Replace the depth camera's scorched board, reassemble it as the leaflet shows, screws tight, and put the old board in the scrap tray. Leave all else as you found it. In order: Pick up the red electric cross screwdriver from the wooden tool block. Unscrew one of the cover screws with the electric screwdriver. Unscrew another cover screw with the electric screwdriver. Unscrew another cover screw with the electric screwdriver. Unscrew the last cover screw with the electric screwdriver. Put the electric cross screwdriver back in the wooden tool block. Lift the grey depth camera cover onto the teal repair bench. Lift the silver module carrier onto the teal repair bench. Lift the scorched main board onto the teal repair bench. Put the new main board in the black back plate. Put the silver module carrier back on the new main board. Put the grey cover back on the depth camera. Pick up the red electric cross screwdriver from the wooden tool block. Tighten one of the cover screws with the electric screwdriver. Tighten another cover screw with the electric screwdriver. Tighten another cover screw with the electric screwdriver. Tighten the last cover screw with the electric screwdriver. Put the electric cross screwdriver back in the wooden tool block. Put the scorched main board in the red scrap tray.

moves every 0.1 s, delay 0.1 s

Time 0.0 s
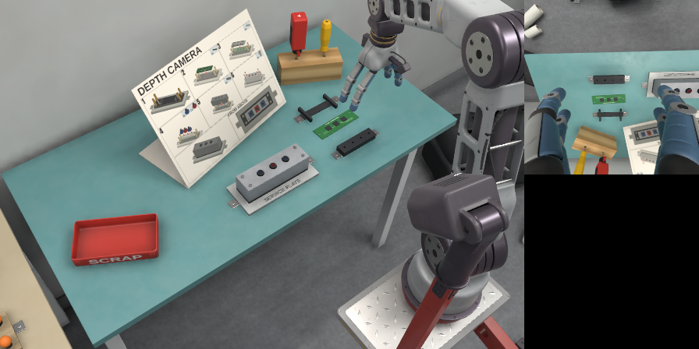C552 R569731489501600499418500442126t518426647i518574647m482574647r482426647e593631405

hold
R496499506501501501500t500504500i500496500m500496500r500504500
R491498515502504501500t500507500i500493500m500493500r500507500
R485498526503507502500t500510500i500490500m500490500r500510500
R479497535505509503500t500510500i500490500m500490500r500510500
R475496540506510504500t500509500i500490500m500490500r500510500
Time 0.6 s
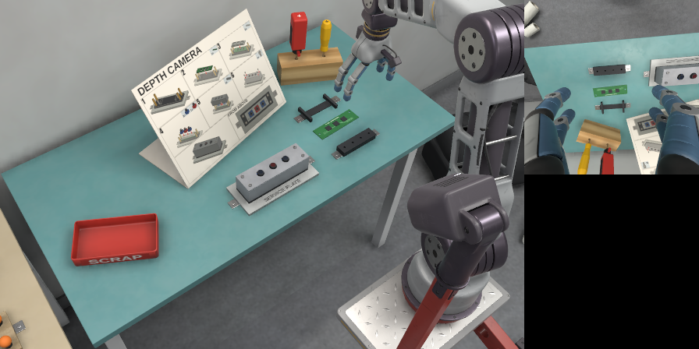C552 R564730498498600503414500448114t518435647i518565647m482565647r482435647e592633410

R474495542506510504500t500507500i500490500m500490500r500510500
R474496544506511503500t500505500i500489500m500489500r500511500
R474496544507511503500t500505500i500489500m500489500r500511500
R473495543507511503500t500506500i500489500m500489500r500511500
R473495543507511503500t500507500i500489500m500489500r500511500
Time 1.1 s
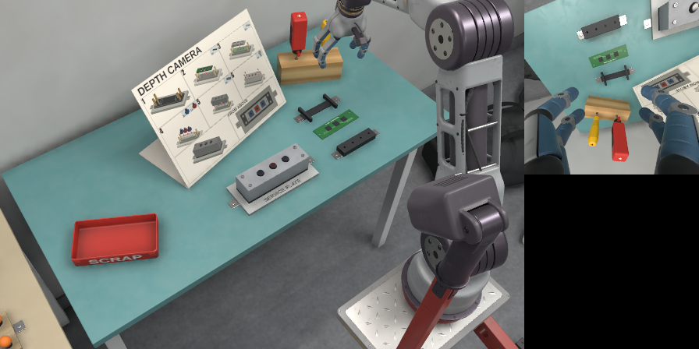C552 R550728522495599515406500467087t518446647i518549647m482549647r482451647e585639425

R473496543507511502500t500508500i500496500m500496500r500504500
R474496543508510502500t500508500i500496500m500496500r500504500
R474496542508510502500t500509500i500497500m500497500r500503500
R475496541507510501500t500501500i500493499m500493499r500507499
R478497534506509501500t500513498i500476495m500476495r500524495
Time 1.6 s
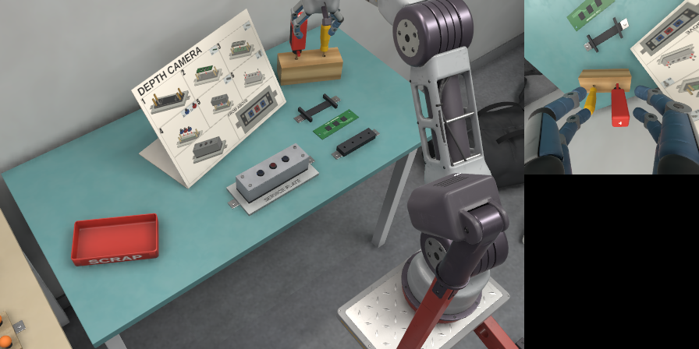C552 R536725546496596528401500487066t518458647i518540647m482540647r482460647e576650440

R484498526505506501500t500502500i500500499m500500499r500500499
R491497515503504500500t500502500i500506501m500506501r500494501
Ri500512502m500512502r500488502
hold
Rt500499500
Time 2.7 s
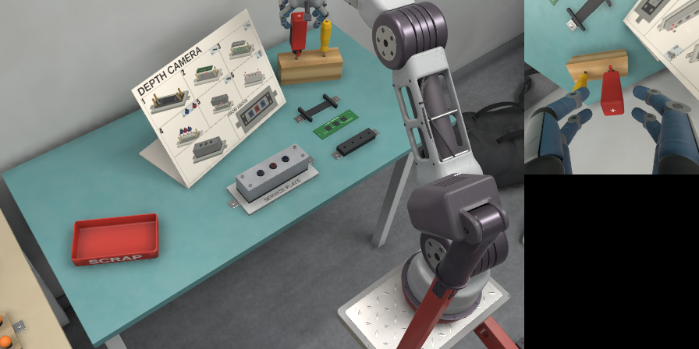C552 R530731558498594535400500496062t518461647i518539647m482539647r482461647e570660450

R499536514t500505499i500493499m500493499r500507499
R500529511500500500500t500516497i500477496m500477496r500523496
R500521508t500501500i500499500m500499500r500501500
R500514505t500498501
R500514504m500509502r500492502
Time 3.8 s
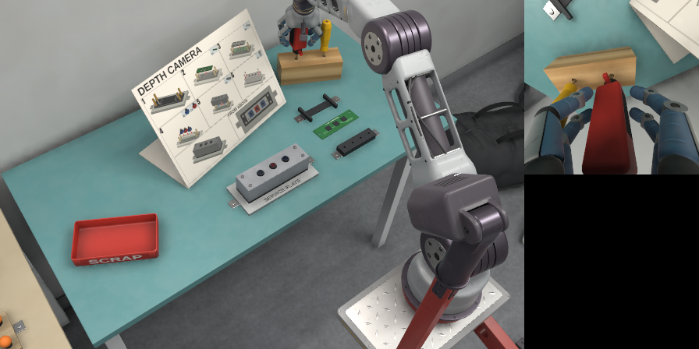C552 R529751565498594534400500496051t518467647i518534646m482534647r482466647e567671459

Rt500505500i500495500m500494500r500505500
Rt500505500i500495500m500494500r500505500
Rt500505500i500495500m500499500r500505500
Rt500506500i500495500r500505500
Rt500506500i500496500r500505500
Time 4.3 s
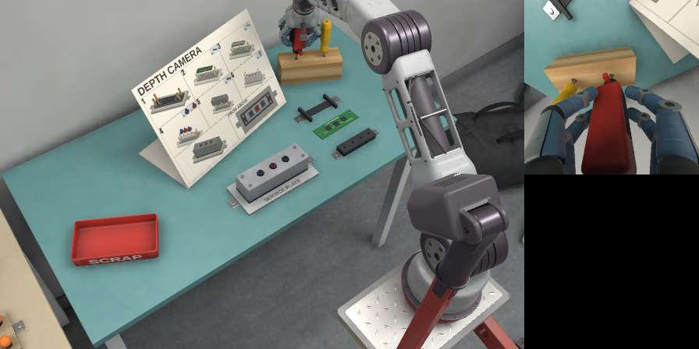C552 R529751565498594534400500496037t518473647i518526646m482531647r482474647e567671459

Rt500506499i500496500r500505500
Rt500507499i500496500r500505500
Rt500507499i500501500m500498499r500500499
Ri500501500
Rt500506500
Rt500507499m500499499
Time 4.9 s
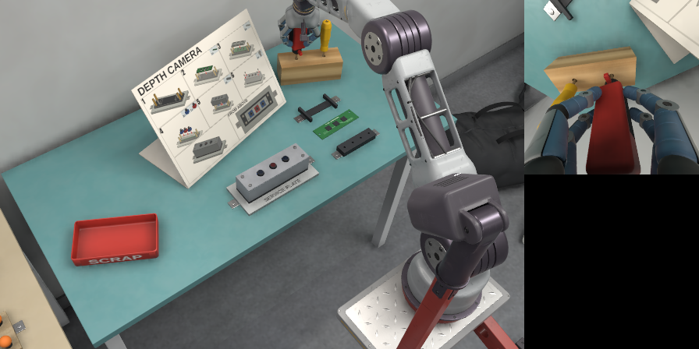C552 R529751565499594534400500496030t519479647i518525647m482533647r482477646e567671459

Rr500499501
Rt500508499m500499500
Rt499509497i500489497m500488498r500509498
Rt499519491i500472489m500471491r500527489
Rt499529483i500459478m500456481r500539478
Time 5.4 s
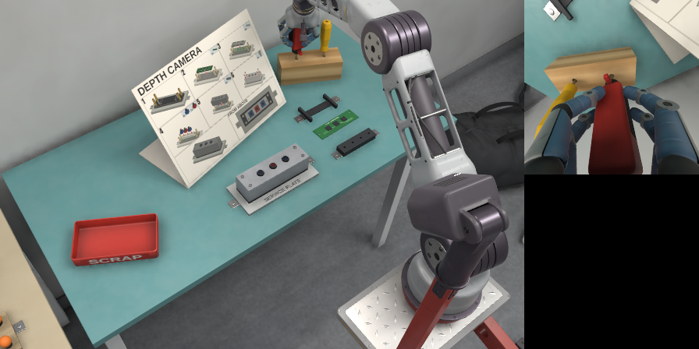C552 R529751565499594534400500496022t519484647i518522646m482533647r482478646e567671459

Rt499526485i500464481m500459483r500537480
Rt499521489i500470485m500464487r500533484
Rt498516492i500474488m500469489r500530486
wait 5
R500498501
hold
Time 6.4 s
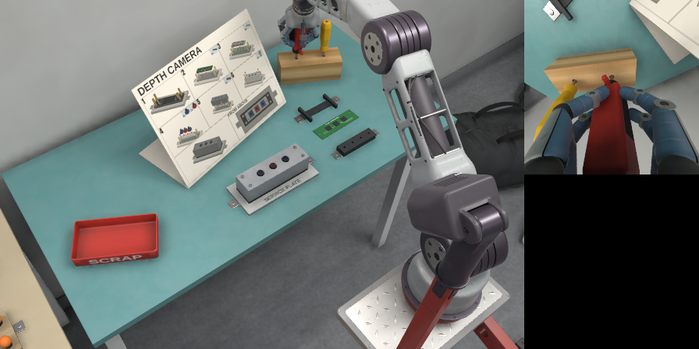C552 R529751565499594534400500496013t520490644i518518645m482531646r482478646e567671459

hold
R500498500
R500492500
R500485500
R500476499
R500467499t498518490i500470485m500465487r500534483
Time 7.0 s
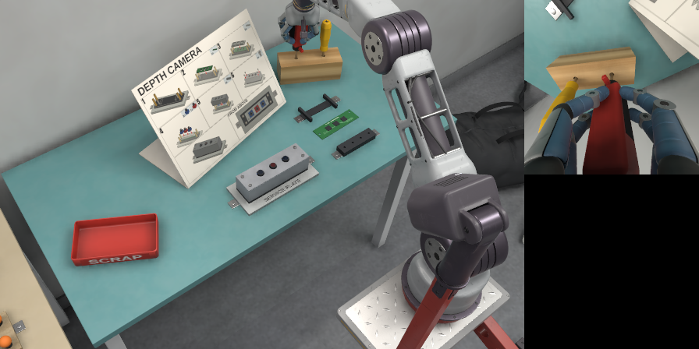C552 R529748565498594534400500496013t520490644i518518645m482531646r482478646e567670458

R501457496500501500500t498521488i500466482m500461484r500538480
R502456489500505500500t498524486i500463479m500457481r500541477
R504468472500516500500
R505483457500528500500t498523486
R506495449500534500500
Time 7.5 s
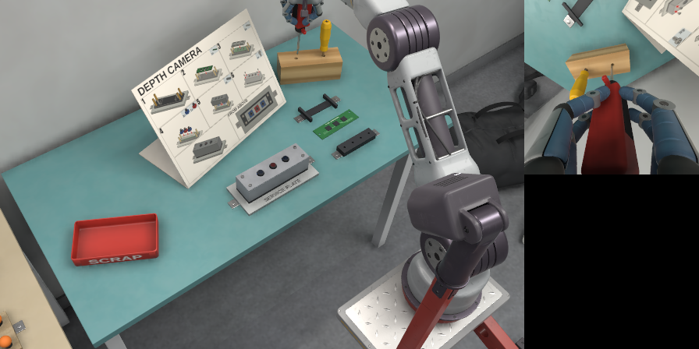C552 R530729559502594534400500508011t520491644i518518645m482530646r482478646e568662452

R507501448500536500500
R508502448499535500500
R507503448499535500500
R507503448499536500500
R507504448499536499500
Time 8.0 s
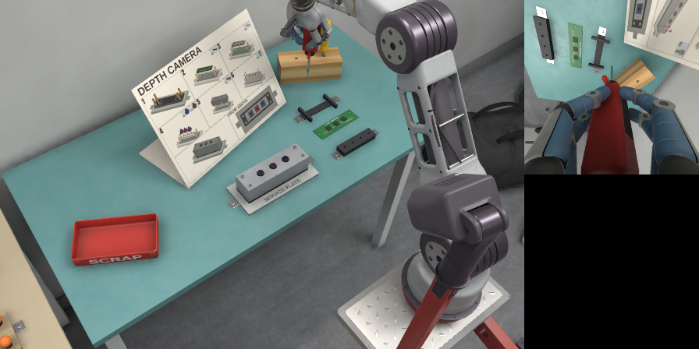C552 R534728531522594526426499567011t520491644i518518645m482530646r482478646e568649435

R508503448499535499500
R508503448499535500500
R508503448499535500500
R508504449498536500500
R508503449498536500500
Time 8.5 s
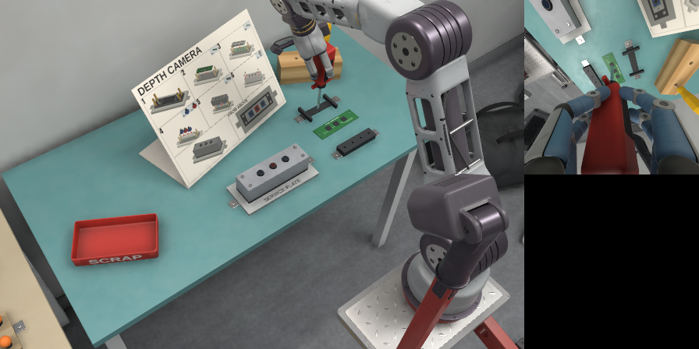C552 R539730503534594507483499598011t520491644i518518645m482530645r482478646e570643424

R508503449498535500500
R508503448499535500500
R509503449499536500500
R509503449499536500500
R509504449498535501500
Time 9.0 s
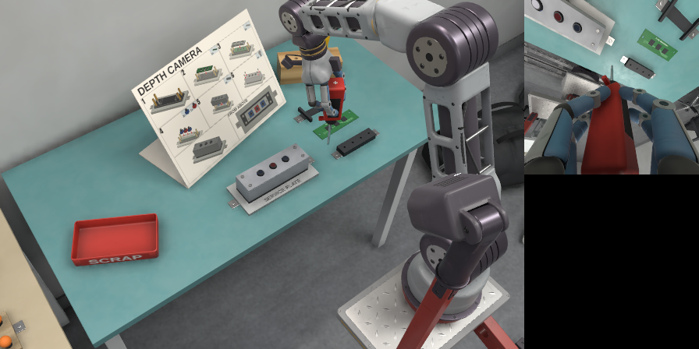C552 R543732474531594484548499588011t520491644i518518645m482530645r482478646e576636413

R509505449498535501500
R509509450499536500500
R508519454499536500500
R507529461498533501500
R505540474499523501500
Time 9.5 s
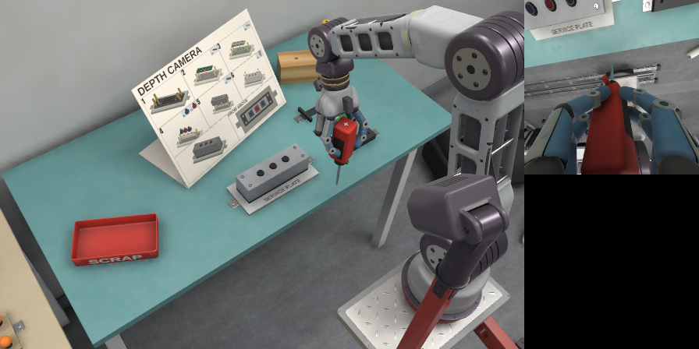C552 R547737446514594468592500539011t520491644i518518645m482530645r482478646e587631399

R503547485499512500500
R501551493499505500500
R500550498
R500549501
R500546501501500500500
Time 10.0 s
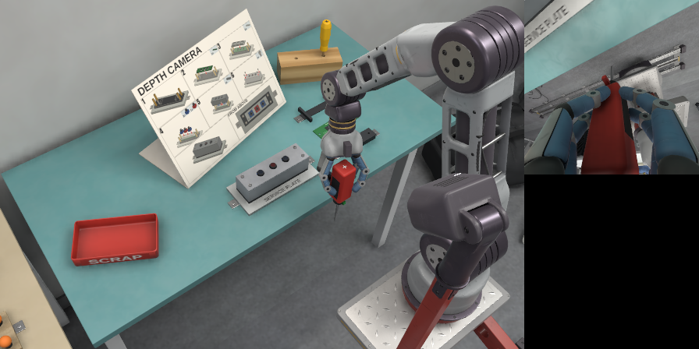C552 R548763438505593464599501517011t520491644i518518645m482530645r482478646e582634408

R500536500
R500524500
R500512500
hold
hold
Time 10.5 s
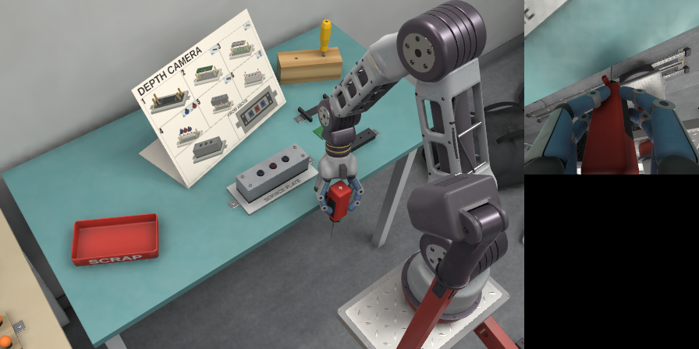C552 R548781438505593465599501517011t520491644i518518645m482530645r482478646e573640420

R497498505
R494499510
R494499509
R495499506
R496499505
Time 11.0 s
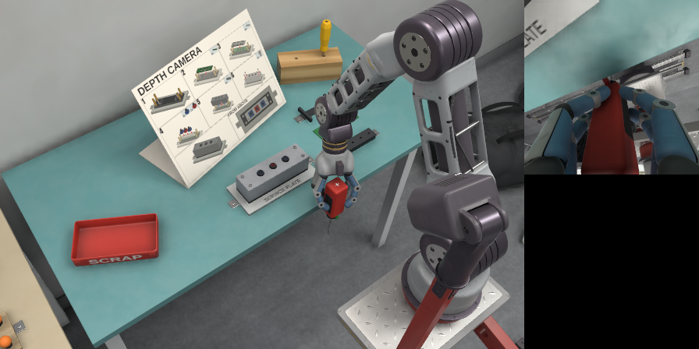C552 R546780441505593465599501517011t520491644i518518645m482530645r482478646e572641422

R496499506
hold
hold
R500499500
hold
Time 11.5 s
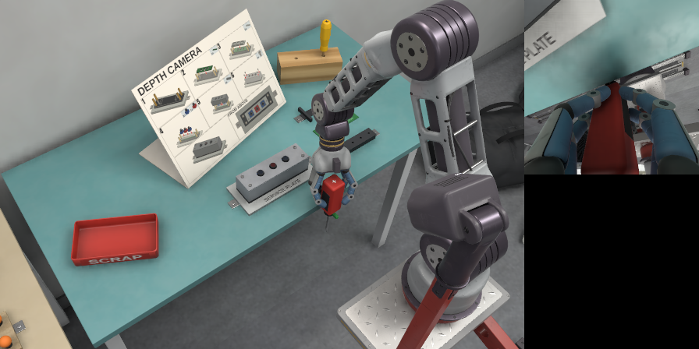C552 R545780443505593465599501517010t520492643i518518645m482530645r482478646e571641423

hold
hold
hold
R500500500
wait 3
R501489499
R502477497
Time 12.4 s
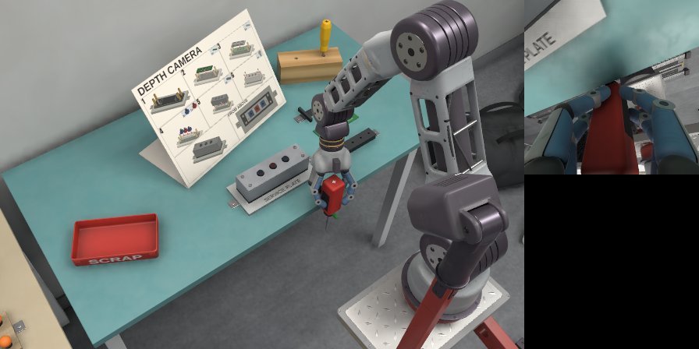C552 R545780443505593465599501517010t520492643i518518645m482530645r482478646e571642423

R504464494
R504455493
R504449495
R502447498
R500446501499500500500
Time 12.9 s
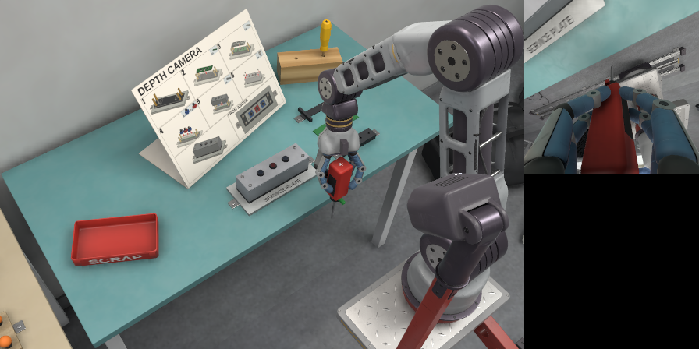C552 R547758440505594465599501517010t520492643i518518645m482530645r482478646e582634408

R496448505499499500500
R489456517500492500500
R481464529500484500500
R475476538500480500500
R473484541501479500500
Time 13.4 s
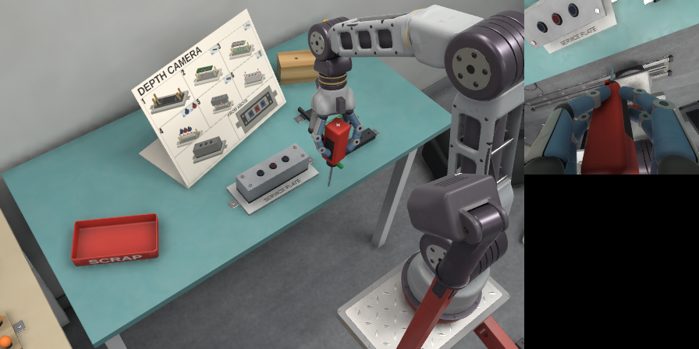C552 R541734449510594467595501532010t520492643i518518645m482530645r482478646e586631400

R473490542501480501500
R474492540501481501500
R479496532501485501500
R486499522501490500500
R493500511500495500500
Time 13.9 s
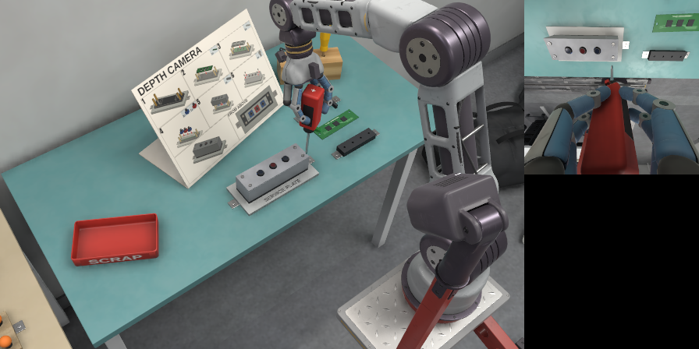C552 R528730470519594473579502562010t520492643i518518645m482530645r482478646e573638416

R498500503500498500500
hold
hold
R500495500
R500490501
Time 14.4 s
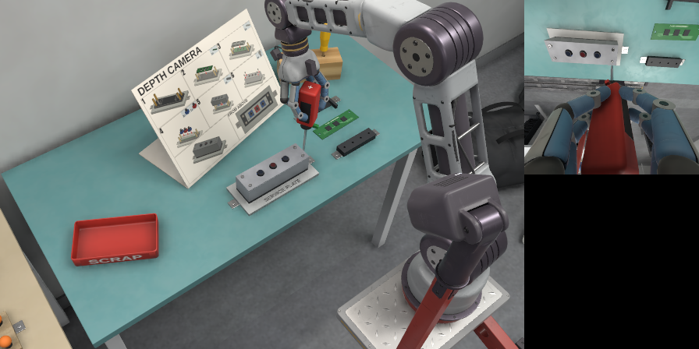C552 R527730472520594474577501564010t520492643i518518645m482530645r482478646e571639418

R500490503500499500500
R499492507500497500500
R499494516500491500500
R500496525500483500500
R500498536500475500500
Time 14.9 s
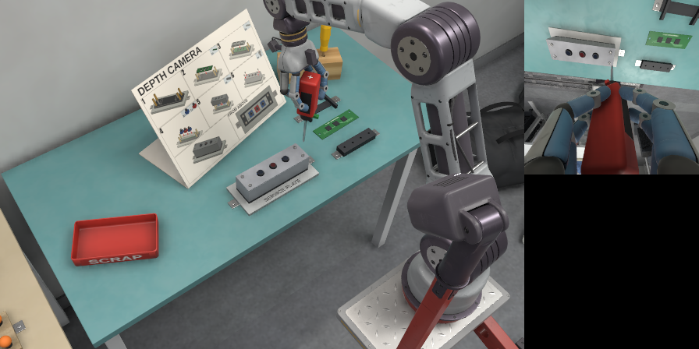C552 R527726477523594476570502572010t520492643i518518645m482530645r482478646e570640419

R499499545500469500500
R499500550501466500500
R500501551501465500500
R500501551501465500500
R500501552501464500500
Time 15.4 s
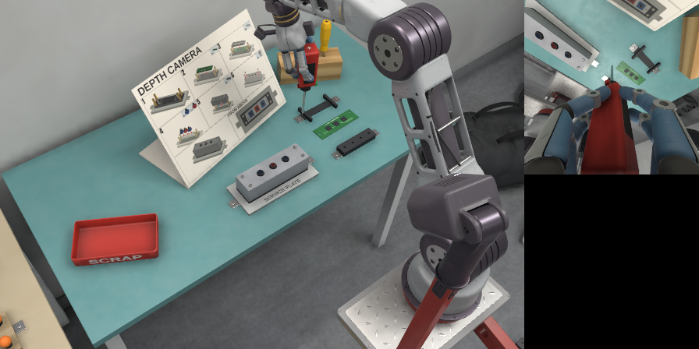C552 R528726503532595493517502599010t520492643i518518645m482530645r482478646e564648431

R500501552501464500500
R500502552501464500500
R500501551501464500500
R501500551501465500500
R501500552501465500500
